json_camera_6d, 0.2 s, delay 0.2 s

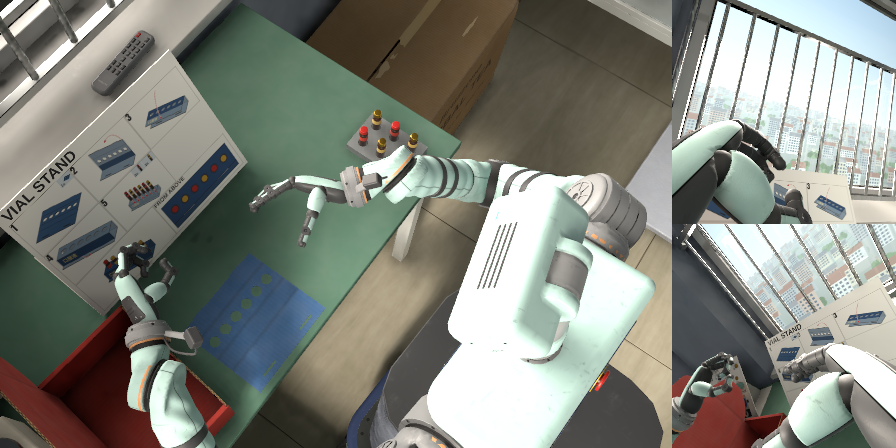R -88 -2 1133, -63 76 -16, -76 -56 32, 81, tips 13 -10 103, 18 89 104, 3 90 105. L -273 42 1103, 27 -72 64, 79 54 28, 13, tips 14 -20 90, 15 -56 91, 5 -36 63. Base. Camera 1367, 1 -37 -93
{"right": {"position": [-0.088, -0.002, 1.133], "rotation": [-0.154, -0.322, -0.934, -0.762, -0.563, 0.320], "gripper": 0.081, "thumb": [0.013, -0.010, 0.103], "index": [0.018, 0.089, 0.104], "middle": [0.003, 0.090, 0.105]}, "left": {"position": [-0.273, 0.042, 1.103], "rotation": [0.549, -0.430, -0.717, 0.791, 0.543, 0.280], "gripper": 0.013, "thumb": [0.014, -0.020, 0.090], "index": [0.015, -0.056, 0.091], "middle": [0.005, -0.036, 0.063]}, "base": [0.000, 0.000, 0.000]}

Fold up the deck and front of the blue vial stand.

{"right": {"position": [-0.092, 0.018, 1.176], "rotation": [-0.182, -0.249, -0.951, -0.789, -0.540, 0.292], "gripper": 0.081, "thumb": [0.013, -0.010, 0.103], "index": [0.018, 0.089, 0.104], "middle": [0.003, 0.090, 0.105]}, "left": {"position": [-0.238, 0.037, 1.152], "rotation": [0.706, -0.323, -0.630, 0.588, 0.763, 0.269], "gripper": 0.008, "thumb": [0.014, -0.024, 0.089], "index": [0.015, -0.052, 0.090], "middle": [0.005, -0.036, 0.062]}, "base": [0.000, 0.000, 0.000]}
